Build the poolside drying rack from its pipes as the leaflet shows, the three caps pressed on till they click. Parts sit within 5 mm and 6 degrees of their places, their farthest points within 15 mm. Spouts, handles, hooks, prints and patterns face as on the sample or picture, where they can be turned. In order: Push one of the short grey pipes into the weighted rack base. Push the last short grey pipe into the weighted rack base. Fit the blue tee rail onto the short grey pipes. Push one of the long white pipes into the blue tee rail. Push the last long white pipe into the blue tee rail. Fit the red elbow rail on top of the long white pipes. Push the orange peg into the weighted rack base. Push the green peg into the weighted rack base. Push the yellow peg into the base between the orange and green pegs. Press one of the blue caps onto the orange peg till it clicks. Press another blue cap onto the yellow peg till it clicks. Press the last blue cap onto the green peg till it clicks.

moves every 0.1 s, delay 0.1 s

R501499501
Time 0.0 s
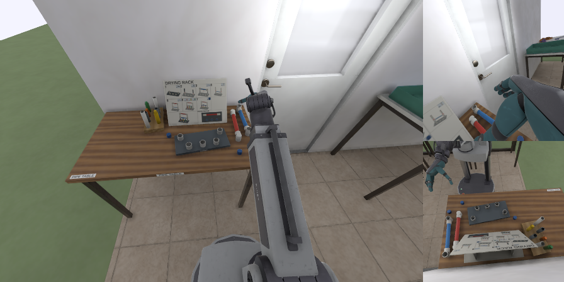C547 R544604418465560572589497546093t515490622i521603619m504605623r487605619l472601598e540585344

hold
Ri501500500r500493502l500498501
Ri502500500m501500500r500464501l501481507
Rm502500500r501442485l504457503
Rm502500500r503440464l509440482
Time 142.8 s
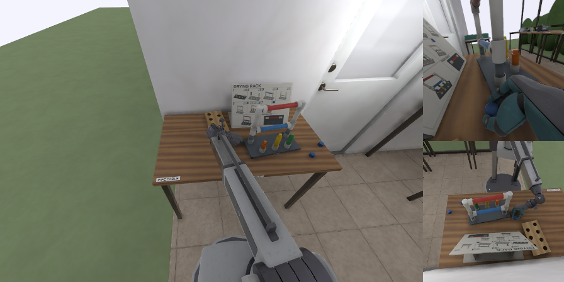C547 R542686430528573562591500459025t515525623i524564623m507567623r491531578l481532571e509646386

Rt502518495i499494499m499495498r500499496l502499496
Rt502518494i499492498m499492497r500499496
Rt501515495i499491498m500492497r500499496l502500496
Rt500511497i499492499m500493498r500499496l502500496
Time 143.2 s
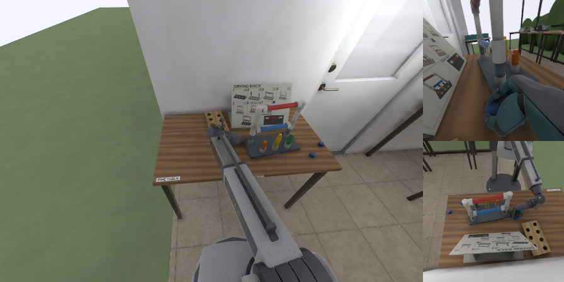C547 R542686430528573562591500459022t516528622i524564623m506568623r491530575l482531567e509646386

Rr500499496l501500496
Rr500499496l501499496
R501498501i498494499r500499496l501499496
R501491500t501513496r500499496l501500496
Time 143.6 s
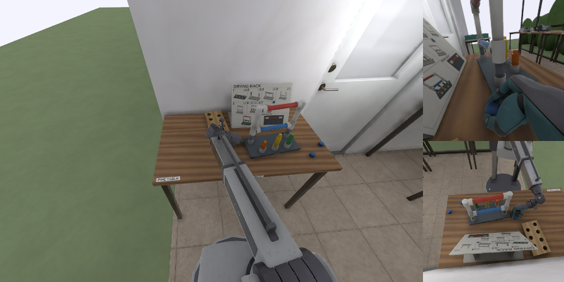C547 R542686430528573562591500459023t515527622i524563623m506567623r492529570l483531561e509646386

R502483497i499495499r500499496
R504477485r500500496
R508475473
R514473465
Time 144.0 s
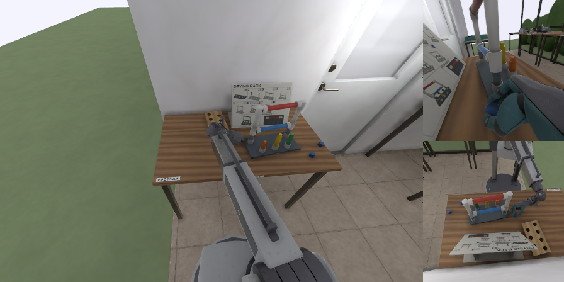C547 R543679426528573562591500459023t515527622i524563623m506567623r492528567l483531558e510641383

R519473462t502515495i499494498m500493497r500500497l500500499
R525472465t502516495i499493498m500492497
R531472471t502517494i498491498m500491496
R538472478r500501498
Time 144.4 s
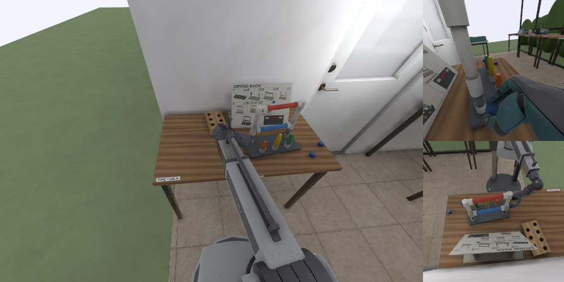C547 R552667411528573562591500459022t516528622i524563623m506567623r492528565l483531556e517630367

R542474483
R545478486t501515495i499492498m500492497
R546484487t501517495i499491498m500491497
R544493488
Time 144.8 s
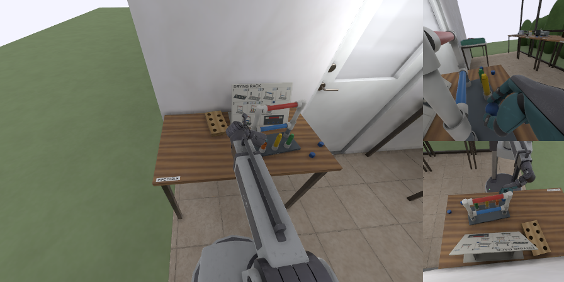C548 R570660402528574562591500459022t516528622i524563623m506567622r492529564l483531556e532624357

R538502490
R528507493
R518507496
R508503499t501514495i498492498m499492497
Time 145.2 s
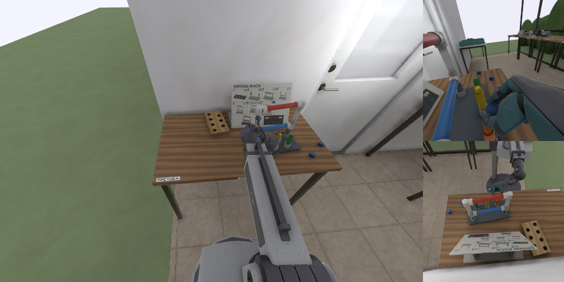C548 R584661398528574562591500459022t515528622i524563623m507567623r492529564l483531556e544624352

Rt501512497i499494499m499493498
hold
hold
R501500500t501512496
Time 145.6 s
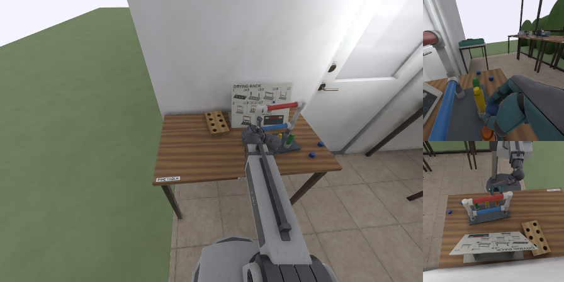C548 R585661398528573562591500458022t515527622i524563623m506567623r492529564l483531556e546625352

hold
hold
hold
R495499505t502521493i498490498m500490496l501500502
R490500509t503532486i497484495m500484493r499500500
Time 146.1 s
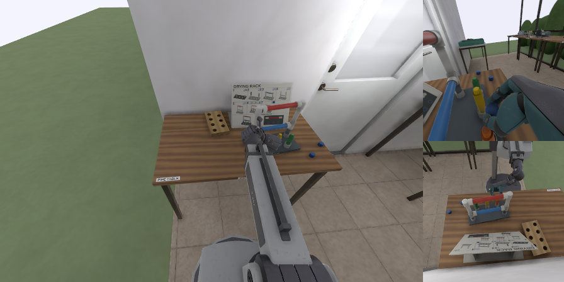C548 R585661398528573562591500458022t515527622i524563623m506567623r492529564l483531556e546625352

R488501510t504534485i497483495m500483493r499500499
R489502509499500501500t504534484i497482494m499482492
R492503507r500500498
R496505504l501500500
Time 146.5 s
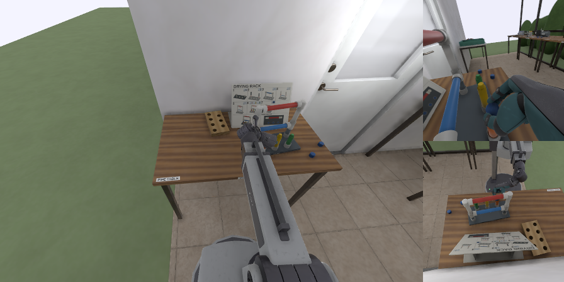C548 R580662401528574561591500458020t515529622i524562623m506566623r492529565l483531557e542625355

R499508501i498483495
R501509500
R501508500
R501508501
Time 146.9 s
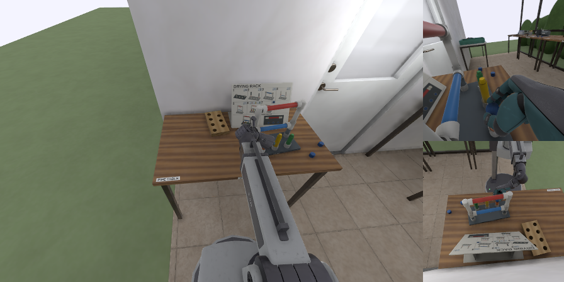C548 R579665402528574561591500458020t516529622i524561623m505566623r492529564l483531556e541628356

R501508501
R501510500t503535483i496483494m500480491l500500501
R501512500t503539479i495480493m500479490
R500513501t504542475i495476491m500478489
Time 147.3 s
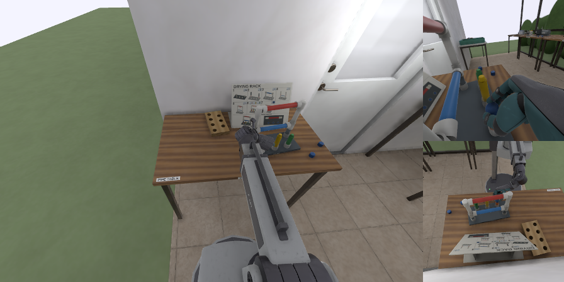C548 R579667403528574562591500459020t518529622i525562623m505566622r492529564l483531556e541630357

Rt503544474i495474491m499477489
Rt503544474i498473490
hold
R501509503
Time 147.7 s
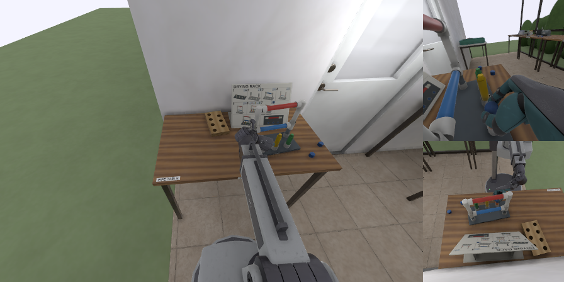C548 R579668402528574561591499459020t522529622i523563623m511565621r492529564l483531557e541631357

R501508503t500536482i498480493m495483493
R501505503t499513496i500494499m498494498r500500499
R501502503t499500500i500502500m501500500r500500501
R501500502t499499500m501500500r499500500
